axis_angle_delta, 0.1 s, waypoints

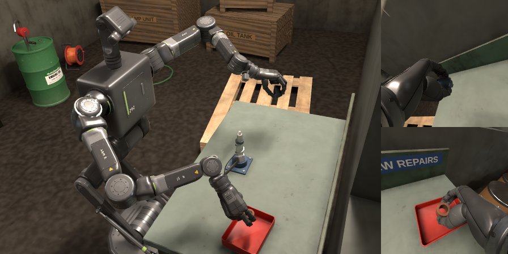R 629 -199 94, 34 29 -90, 66 -76 0, 32, tips 15 21 124, 23 68 125, 6 69 125, -10 42 56, -22 42 51. L 567 366 253, 39 10 -91, -83 -38 -40, 28, tips 15 -25 124, 24 -68 125, 6 -68 126, -10 -43 56, -22 -42 51. Base. Camera 870 -956 1072, -40 70 -59, 89 44 -8

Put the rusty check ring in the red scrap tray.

right position: 0.6 -1.5 -1.4; rotation: -0.20 0.45 0.87 0.5; gripper: 1.8; thumb: 0.2 2.3 -0.6; index: -0.1 -1.1 -0.3; middle: 0.1 -1.1 -0.4; ring: 0.0 -0.1 0.1; little: 0.0 0.0 0.0
left position: 0.0 0.0 0.0; rotation: 0.13 0.66 0.74 0.3; gripper: 1.4; thumb: 0.2 -2.1 -0.6; index: -0.1 1.1 -0.3; middle: -0.1 1.0 -0.3; ring: 0.0 0.1 0.0; little: 0.1 0.0 0.0
base: 0.0 0.0 0.0
